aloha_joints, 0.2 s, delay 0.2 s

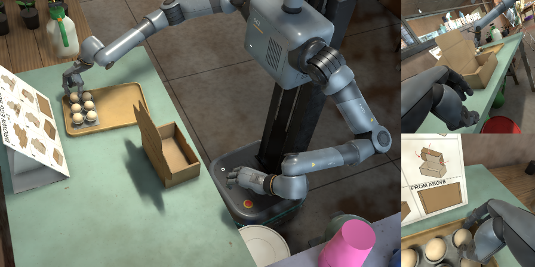R joints 48 49 -50 61 49 -57 89, 744 -384 842, 18 39 -90, 55 -80 -24, 17, tips 16 24 123, 25 69 125, 6 45 64, -13 42 56. L joints -23 49 20 123 102 -68 -44, 408 315 891, 6 -38 -92, -63 71 -33, 31, tips 17 -23 124, 26 -71 125, 6 -70 124, -15 -71 121. Torso joints 645. Base. Camera 962 914 2080, -35 -54 -76, -87 49 4
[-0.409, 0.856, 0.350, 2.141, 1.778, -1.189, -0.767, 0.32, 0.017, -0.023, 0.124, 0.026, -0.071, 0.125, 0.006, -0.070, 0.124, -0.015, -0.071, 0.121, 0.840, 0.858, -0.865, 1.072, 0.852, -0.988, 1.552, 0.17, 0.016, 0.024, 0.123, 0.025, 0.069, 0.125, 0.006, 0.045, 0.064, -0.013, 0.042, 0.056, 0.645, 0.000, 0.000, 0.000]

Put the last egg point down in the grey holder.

[-0.409, 0.856, 0.350, 2.142, 1.778, -1.189, -0.767, 0.32, 0.017, -0.024, 0.123, 0.026, -0.071, 0.125, 0.006, -0.071, 0.124, -0.015, -0.071, 0.121, 0.834, 0.846, -0.868, 1.057, 0.843, -0.972, 1.555, 0.01, 0.018, 0.033, 0.122, 0.025, 0.059, 0.123, 0.006, 0.045, 0.064, -0.013, 0.042, 0.056, 0.645, 0.000, 0.000, 0.000]
